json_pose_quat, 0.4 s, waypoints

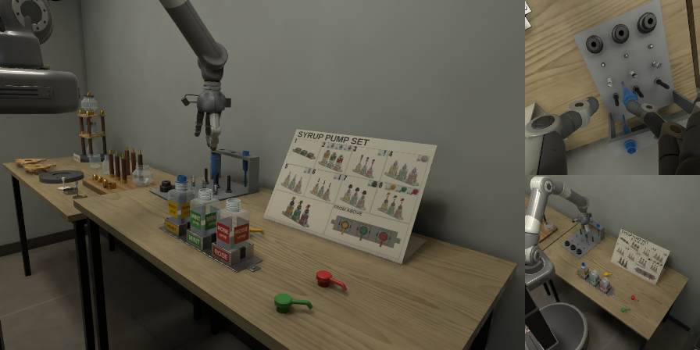R 592 243 202, 0 4 -100, 22 97 4, 41, tips 0 -33 175, 30 122 159, 0 31 178, -30 125 157. Base. Camera 88 -882 381, 52 82 -23, 85 -53 3
{"arm": {"position": [0.592, 0.243, 0.202], "rotation": [0.000, -0.111, -0.994, -0.022], "gripper": 0.041, "thumb": [0.000, -0.033, 0.175], "index": [0.030, 0.122, 0.159], "middle": [0.000, 0.031, 0.178], "ring": [-0.030, 0.125, 0.157]}, "base": [0.000, 0.000, 0.000]}

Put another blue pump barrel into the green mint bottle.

{"arm": {"position": [0.623, 0.280, 0.189], "rotation": [-0.003, -0.128, -0.992, -0.024], "gripper": 0.040, "index": [0.030, 0.125, 0.156]}}
